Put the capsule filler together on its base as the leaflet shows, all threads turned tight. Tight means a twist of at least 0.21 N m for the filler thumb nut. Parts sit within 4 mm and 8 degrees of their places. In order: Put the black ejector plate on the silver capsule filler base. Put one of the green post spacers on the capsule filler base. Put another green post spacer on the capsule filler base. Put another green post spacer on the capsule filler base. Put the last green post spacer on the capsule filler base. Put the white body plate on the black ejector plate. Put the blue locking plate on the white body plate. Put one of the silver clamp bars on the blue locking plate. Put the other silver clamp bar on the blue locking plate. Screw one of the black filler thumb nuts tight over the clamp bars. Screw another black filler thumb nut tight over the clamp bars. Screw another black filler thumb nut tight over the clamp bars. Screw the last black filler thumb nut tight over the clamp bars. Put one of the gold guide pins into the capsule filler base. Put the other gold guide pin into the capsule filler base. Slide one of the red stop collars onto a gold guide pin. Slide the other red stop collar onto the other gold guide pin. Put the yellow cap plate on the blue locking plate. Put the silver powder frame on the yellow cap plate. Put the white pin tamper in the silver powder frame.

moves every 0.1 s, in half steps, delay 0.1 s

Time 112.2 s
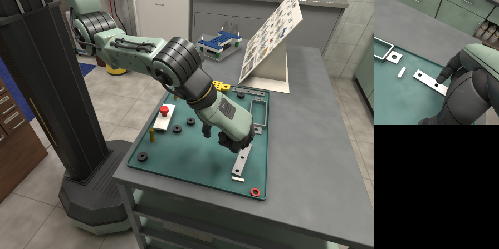C542 R526605351501597523593508464051t520508649i520602650m508552590r487548579e439560408

hold
hold
R507484498496502501500t500503500i500495497
R515470496492504500500t500506495i500492491
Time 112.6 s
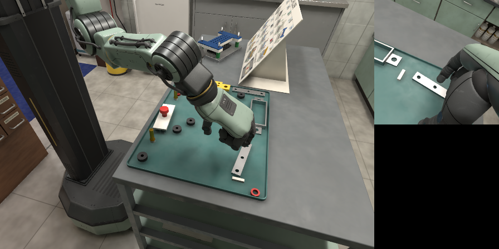C542 R526603351501597524593508464052t520508649i520604650m508552590r487548579e439560408

R530468495485506501500t501510488i501489486
R541478493479506501500t502512482i502490484
R543486492477508503500t502509484i502491489
R541496491479508501500t502508491i502491495
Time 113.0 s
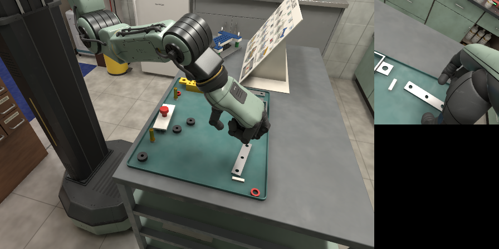C542 R532597350501599513591505459034t521519638i521591636m508552590r487548579e442559409

R532508493484506500500t500508497i501492499
R519516496487504501500t500505499i500496500
R509512498t500506500i500497500
Rt500499500i501496499m500500499r500500499
